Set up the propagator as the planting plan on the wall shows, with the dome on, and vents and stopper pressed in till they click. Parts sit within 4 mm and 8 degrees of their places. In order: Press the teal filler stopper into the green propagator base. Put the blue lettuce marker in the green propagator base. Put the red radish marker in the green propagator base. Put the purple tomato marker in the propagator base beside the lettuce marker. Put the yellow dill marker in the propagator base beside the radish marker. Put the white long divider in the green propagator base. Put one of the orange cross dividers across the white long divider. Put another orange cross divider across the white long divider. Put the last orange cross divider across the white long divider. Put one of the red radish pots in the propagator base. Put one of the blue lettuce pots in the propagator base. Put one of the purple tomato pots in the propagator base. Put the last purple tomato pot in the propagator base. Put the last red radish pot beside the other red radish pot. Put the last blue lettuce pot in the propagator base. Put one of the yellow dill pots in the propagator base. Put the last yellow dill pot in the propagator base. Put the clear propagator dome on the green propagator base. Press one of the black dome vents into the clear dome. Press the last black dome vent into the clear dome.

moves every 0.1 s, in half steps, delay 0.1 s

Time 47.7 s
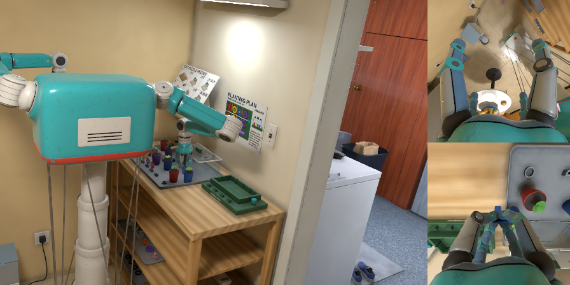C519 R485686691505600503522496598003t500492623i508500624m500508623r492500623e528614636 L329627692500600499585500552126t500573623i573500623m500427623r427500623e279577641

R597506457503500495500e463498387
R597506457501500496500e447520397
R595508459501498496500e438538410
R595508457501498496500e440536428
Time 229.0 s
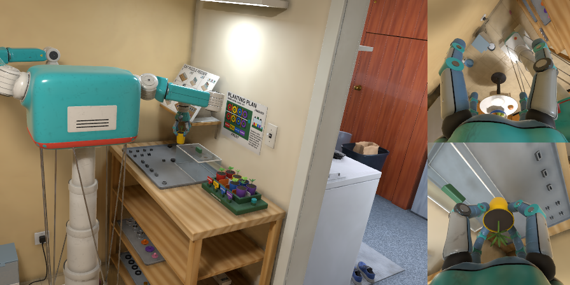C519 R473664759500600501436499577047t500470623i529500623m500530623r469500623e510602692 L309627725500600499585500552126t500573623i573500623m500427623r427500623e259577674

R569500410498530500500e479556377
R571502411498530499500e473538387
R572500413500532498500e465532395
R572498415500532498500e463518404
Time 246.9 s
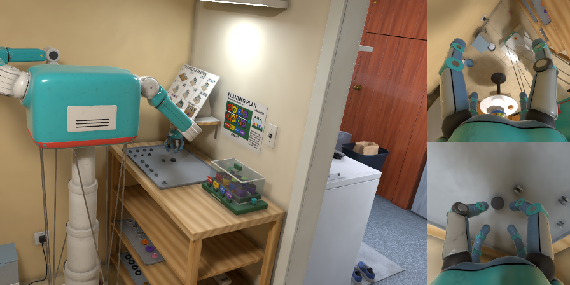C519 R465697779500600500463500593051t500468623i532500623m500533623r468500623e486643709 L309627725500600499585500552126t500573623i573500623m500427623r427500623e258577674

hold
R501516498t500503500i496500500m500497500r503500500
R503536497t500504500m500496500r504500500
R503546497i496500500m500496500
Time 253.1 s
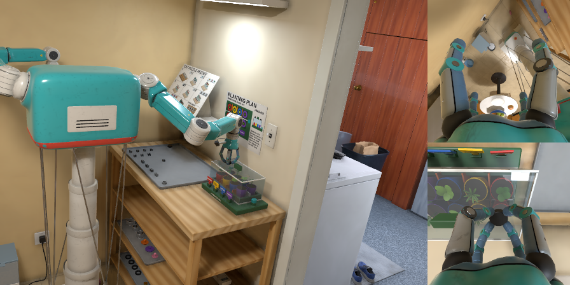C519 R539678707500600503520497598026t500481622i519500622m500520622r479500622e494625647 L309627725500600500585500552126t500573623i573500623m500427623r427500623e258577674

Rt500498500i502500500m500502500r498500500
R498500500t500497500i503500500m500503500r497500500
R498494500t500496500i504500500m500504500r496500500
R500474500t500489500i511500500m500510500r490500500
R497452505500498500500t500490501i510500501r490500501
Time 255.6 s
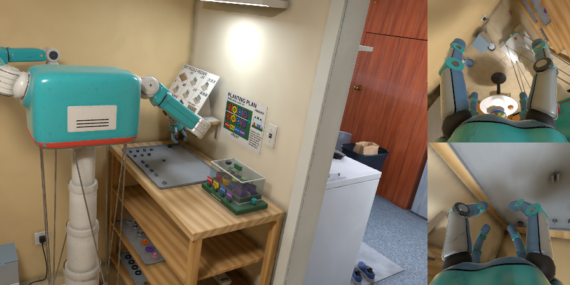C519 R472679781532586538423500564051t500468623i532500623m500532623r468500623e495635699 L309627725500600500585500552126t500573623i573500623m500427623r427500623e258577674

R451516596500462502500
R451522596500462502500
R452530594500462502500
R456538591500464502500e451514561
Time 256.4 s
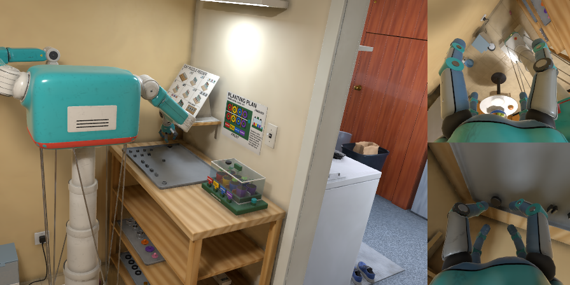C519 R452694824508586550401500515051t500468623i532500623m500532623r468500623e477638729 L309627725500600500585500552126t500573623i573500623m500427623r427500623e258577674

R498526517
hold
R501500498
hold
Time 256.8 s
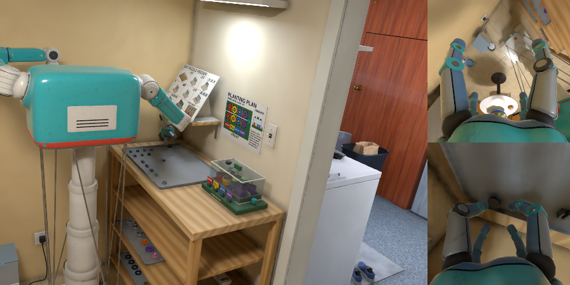C519 R452699828506586550401499514051t500468623i532500623m500532623r468500623e471639733 L309627725500600499585500552126t500573623i573500623m500427623r427500623e258577674

Rt500504500i496500500m500496500r494500500
Ri497500501r492500501
Ri492500498r492500501
Ri492500498r492500501
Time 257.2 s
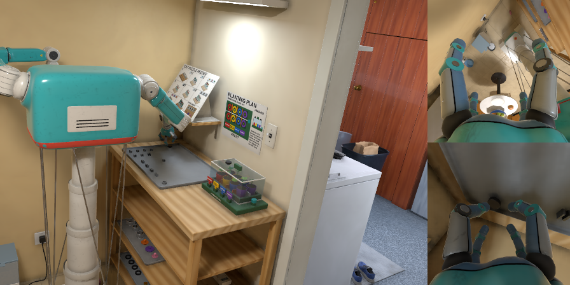C519 R452700828507586550401499514045t500471623i529500624m500530623r462500624e471639733 L309627725500600499585500552126t500573623i573500623m500427623r427500623e258577674

Ri492500498r493500500
Ri492500497r494500499
Ri492500497r494500499
Ri493500497r494500499
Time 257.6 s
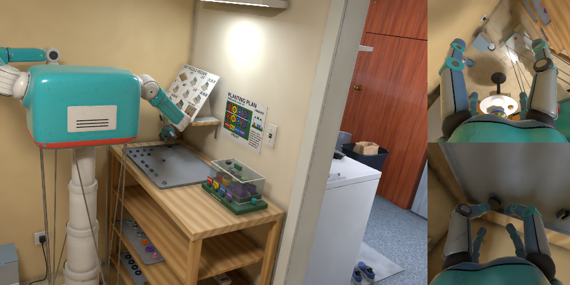C519 R452700828507586550401499514043t500472623i520500621m500529623r455500624e471639733 L309627725500600499585500552126t500573623i573500623m500427623r427500623e258577674

Ri493500496r495500499
Ri493500496
Ri493500496
Ri493500496r499500500
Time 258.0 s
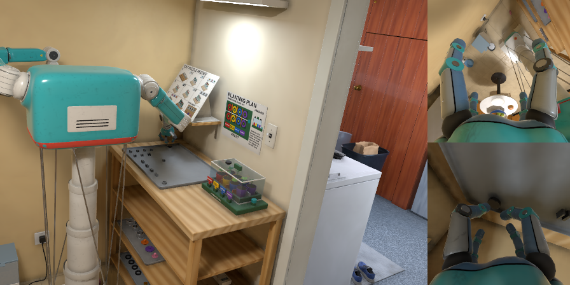C519 R452700828507586550401499514043t500472623i512500616m500529623r450500623e471639733 L309627725500600499585500552126t500573623i573500623m500427623r427500623e258577674

Ri493500496
R502498500502500500500i492500494
R506510509508500498500i492500494
R510524518512500497500i492500494
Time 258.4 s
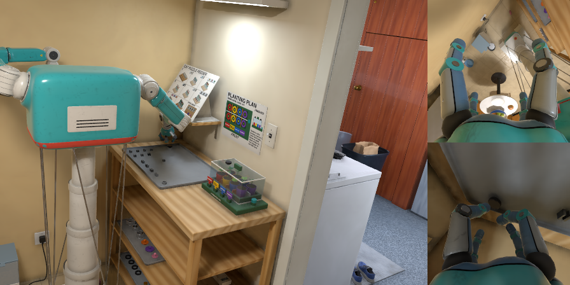C519 R452700828507586551401500514043t500472623i504500612m500529623r449500623e471640733 L309627725500600499585500552126t500573623i573500623m500427623r427500623e258577674

R512532526514500499500i493500493
R513536530514500499500i493500493
R508534527i493500493
R503528520i494500493
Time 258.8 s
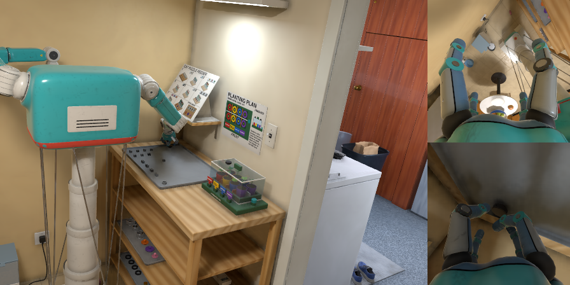C519 R455708834508580559401500514043t500472623i495500603m500529623r449500623e466642734 L309627725500600499585500552126t500573623i573500623m500427623r427500623e258577674

R503514512i494500492
Ri495500492
Ri495500492
Ri495500492
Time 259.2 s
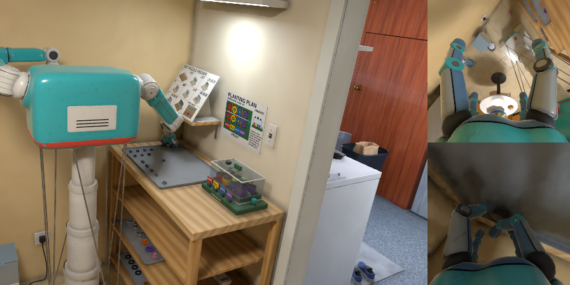C519 R455711837508580559401500514043t500472623i488500595m500529623r449500623e461642738 L309627725500600499585500552126t500573623i573500623m500427623r427500623e258577674

Rt500508500i496500492m500496501
Ri496500492
Rt500507500i497500493m500496501
Ri499500494m500495501
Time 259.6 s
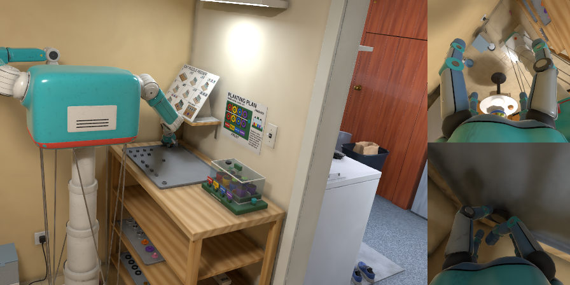C519 R455711837508580559401500514034t500478623i483500585m500526624r449500623e461642737 L309627725500600499585500552126t500573623i573500623m500427623r427500623e258577674

hold
Ri500500496m500495501
Ri500500498m500495501
hold
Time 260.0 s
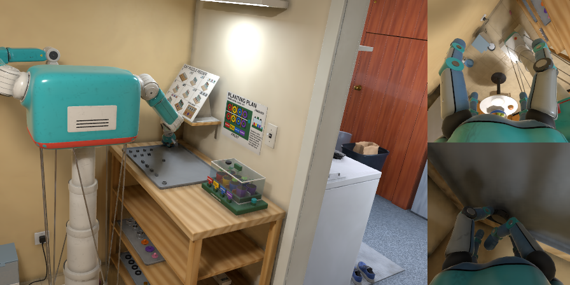C519 R455711837508580559401500514030t500480623i483500580m500522625r449500623e461642737 L309627725500600499585500552126t500573623i573500623m500427623r427500623e258577674

Rt500502499m500495500
Rm500495500
Rt500503498m500494499
Rt500504498
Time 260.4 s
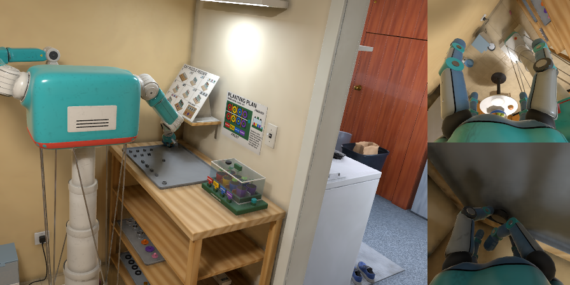C519 R455711837508580559401500514028t500479623i483500579m500521627r449500623e461642737 L309627725500600499585500552126t500573623i573500623m500427623r427500623e258577674

Rm500495499
R501496496
R505476485
R509454469500502500500
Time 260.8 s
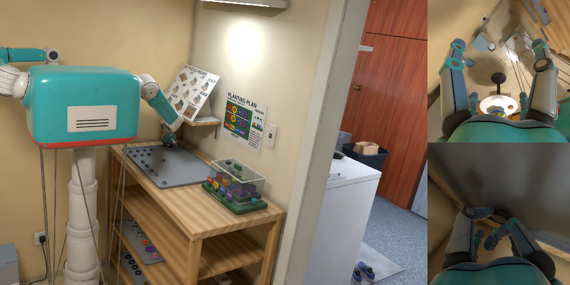C519 R455710836508580559401500514028t500480623i483500579m500522627r449500623e461642737 L309627725500600499585500552126t500573623i573500623m500427623r427500623e258577674

R517444442500510500500
R521444417500518500500
R527446405502524500500
R531450404502528500500
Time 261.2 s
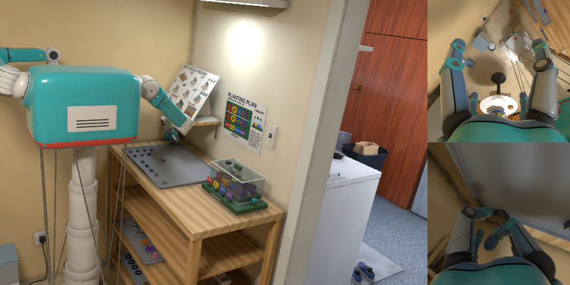C519 R459699822514580558403500523028t500480623i483500579m500522627r449500623e475642726 L309627725500600499585500552126t500573623i573500623m500427623r427500623e258577674

R535456403500530500500
R537458403500530500500e538502427
R541462404500530500500
R545466403500532500500
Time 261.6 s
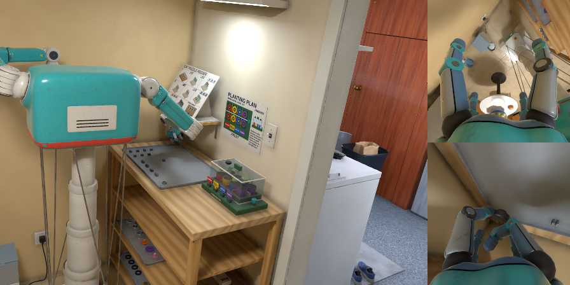C519 R466690801526580554410500543028t500480623i483500579m500522627r449500623e487641710 L309627725500600499585500552126t500573623i573500623m500427623r427500623e259577674

R550470406500532500500
R554474407500530500500
R558478408500530500500
R561478411500530500500
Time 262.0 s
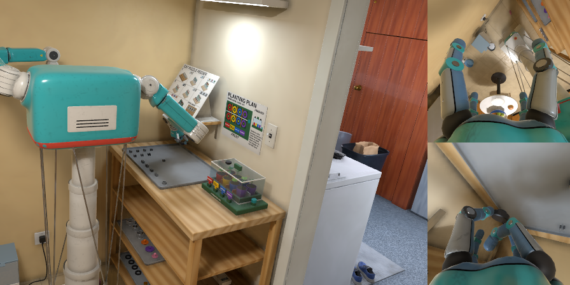C519 R478684780537580547422500563028t500480623i483500579m500522627r449500623e493639694 L309627725500600499585500552126t500573623i573500623m500427623r427500623e258577674

R564478413500530500500
R566480414500530500500
R566480414500528498500
R566478414500528498500
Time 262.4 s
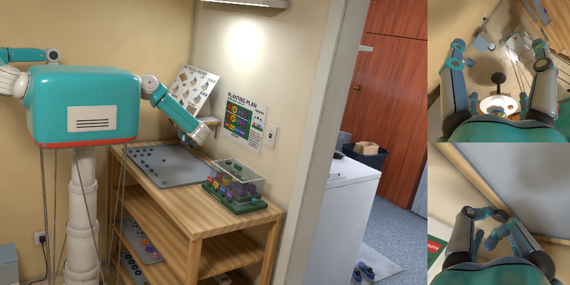C519 R492680761547580537438500578028t500480623i483500579m500522627r449500623e497635677 L309627725500600499585500552126t500573623i573500623m500427623r427500623e258577674

R568476416500530500500
R569474418500530500500
R567472418500530498500
R567472418500530498500e480486431
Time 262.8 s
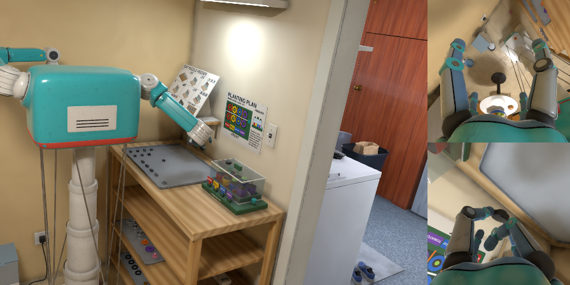C519 R505676745553580528454500589028t500480623i483500579m500522627r449500623e498629660 L309627725500600499585500552126t500573623i573500623m500427623r427500623e258577674

R567472418500530500500e457514430
R567472416500530500500e440536438
R565474417500528498500e437542451
R567476416498528499500e439544467
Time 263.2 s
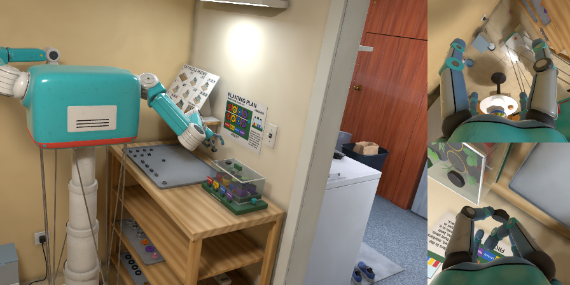C519 R521670724558580514477499597028t500480623i483500579m500522627r449500623e489631645 L309627725500600499585500552126t500573623i573500623m500427623r427500623e258577674

R567480416498530500500e453530474
R566484414500530500500e464518480
R568488414500530498500e472512484
R566492414500530498500e484500483
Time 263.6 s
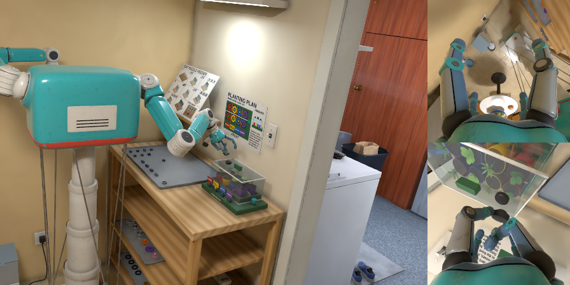C519 R536666705559581501499500600028t500480623i483500579m500522627r449500623e479637638 L309627725500600499585500552126t500573623i573500623m500427623r427500623e258577674

R566496414500530498500e486504491
R568502414500528498500e485512499
R564512415500522500500e490504494
R561520418498518500500
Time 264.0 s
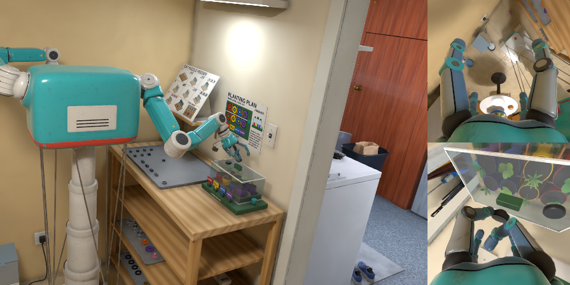C519 R551667687558580488520500598028t500480623i483500579m500522627r449500623e475638637 L309627725500600499585500552126t500573623i573500623m500427623r427500623e258577674

R546528436
R531532458
R514522480
hold
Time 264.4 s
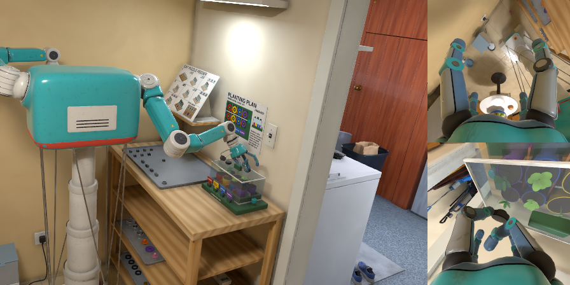C519 R560673674557580484526500597028t500480623i483500579m500522627r449500623e474637635 L309627725500600500585500552126t500573623i573500623m500427623r427500623e258577674

hold
R500498500
R502500500502500500500
R503500495506500501500
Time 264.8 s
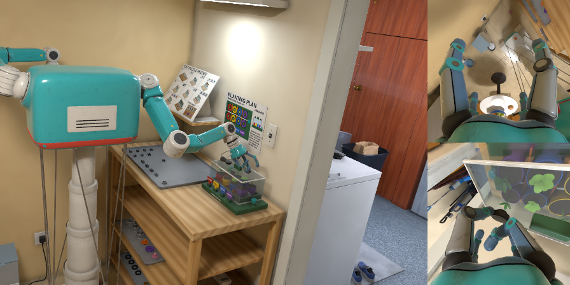C519 R560673674558580484526500597028t500480623i483500579m500522627r449500623e474638634 L309627725500600500585500552126t500573623i573500623m500427623r427500623e258577674

R504502493513502501500
R504502489515502501500
R503506493
R501508496
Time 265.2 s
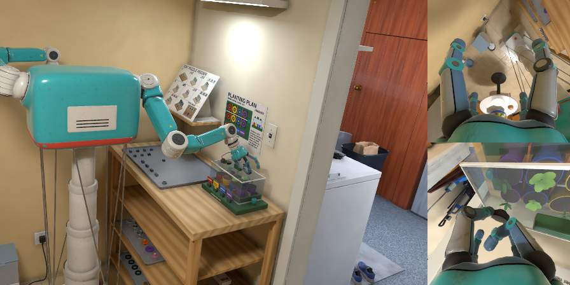C519 R561674673557582491527492596028t500480623i483500579m500522627r449500623e473638633 L309627725500600499585500552126t500573623i573500623m500427623r427500623e258577674

R500510500
R500510500
R500510500
R500510500
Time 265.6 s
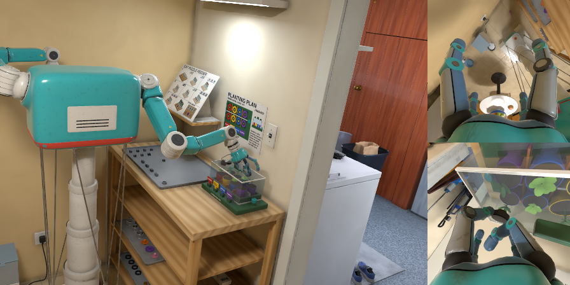C519 R561677673557582491527492596028t500480623i483500579m500522627r449500623e472639634 L309627725500600499585500552126t500573623i573500623m500427623r427500623e258577674

R500510500
R500498500t500500501
hold
Rt500500501
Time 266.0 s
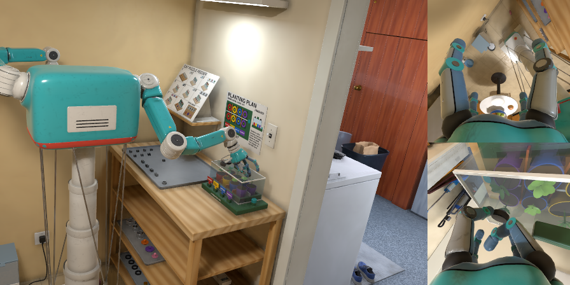C519 R560677673557581491527492596028t500479623i483500579m500521627r449500623e471639634 L309627725500600499585500552126t500573623i573500623m500427623r427500623e258577674

Rt500502501
Rt500503500
Rt500504499
Rt500500499m500499500
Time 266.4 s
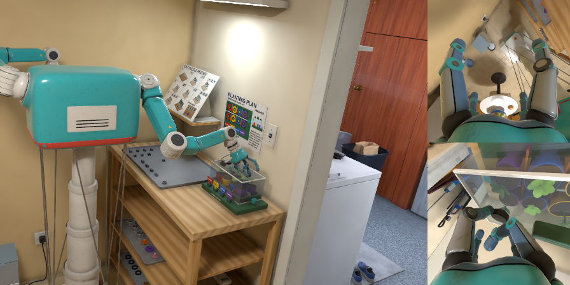C519 R560677673557581491527492596028t500479625i483500579m500521627r449500623e472639634 L309627725500600499585500552126t500573623i573500623m500427623r427500623e258577674

Rt500494498m500505500
Rt500494498
Rt500494498
Rt500493500m500503499
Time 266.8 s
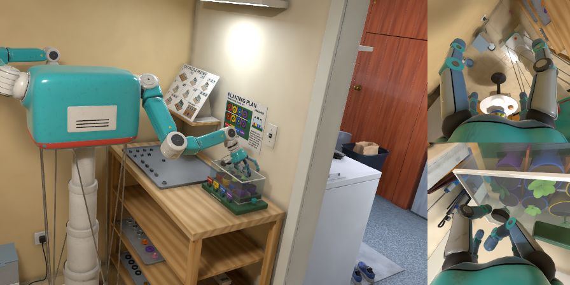C519 R561678673557582491527492596036t500474623i483500579m500524627r449500623e472639634 L309627725500600499585500552126t500573623i573500623m500427623r427500623e258577674

Rt500495502m500501500
Rt500498502m500501499
Rt500501501m500502499
Rt500502501
Rt500503500m500501499
R502500500
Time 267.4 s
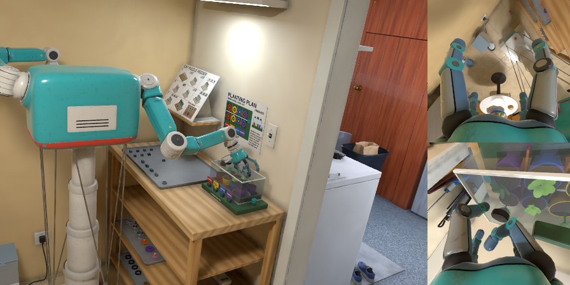C519 R560677673557581490527492596042t500471624i483500579m500527626r449500623e472639634 L309627725500600500585500552126t500573623i573500623m500427623r427500623e258577674

Rt500502499
Rt500500499
Rt500498499
Rt500496499
R498496499t500495500
R490482500
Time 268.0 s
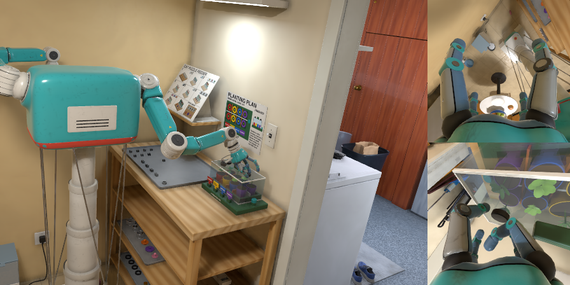C519 R561678673557582491527492596042t500471623i483500579m500527625r449500623e472639634 L309627725500600499585500552126t500573623i573500623m500427623r427500623e258577674

R480468503502500500500t500500501m500500499
R474460504t500502501m500501499e486506495
R474462504t500503500e484514504
R484478502m500501499e489512505
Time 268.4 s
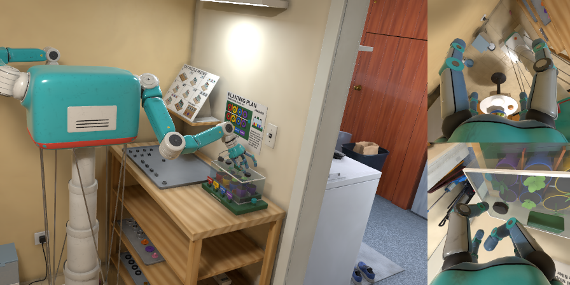C519 R556671674557581492527491596044t500470624i483500579m500527624r449500623e470639632 L309627725500600500585500552126t500573623i573500623m500427623r427500623e258577674

R496492501t500502500m500501499
Rt500501500
hold
R504498499500500502500t500505500i510500525m500494500r505500500
